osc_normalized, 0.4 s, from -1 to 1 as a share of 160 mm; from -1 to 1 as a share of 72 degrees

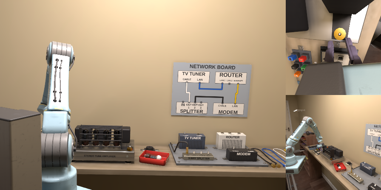R 434 285 81, 31 -30 -90, -70 -71 0, 28. Base. Camera -660 -702 546, 88 46 -15, 47 -88 3

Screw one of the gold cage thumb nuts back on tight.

[0.073, -0.156, -0.001, 0.000, 0.000, 0.000, 0.21, 0.000, 0.000, 0.000]
